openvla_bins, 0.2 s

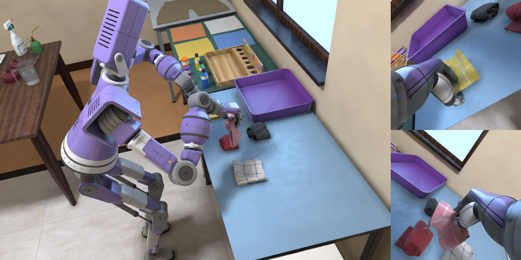R 169 -36 1426, 32 67 67, 91 -42 -2, 0, tips 16 42 123, 21 55 127, 4 52 124, -13 47 122. L 44 -99 1767, -1 77 64, -98 11 -14, 45, tips 15 -18 125, 21 -78 125, 4 -77 125, -13 -77 121. Base. Camera 1876, -13 -74 -66

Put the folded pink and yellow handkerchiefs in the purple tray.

128 128 128 128 128 128 0 128 128 128 128 128 128 128 128 128 128 128 128 117 131 127 128 128 128 117 128 128 128 128 128 128 128 128 128 128 128 128 128 128 128
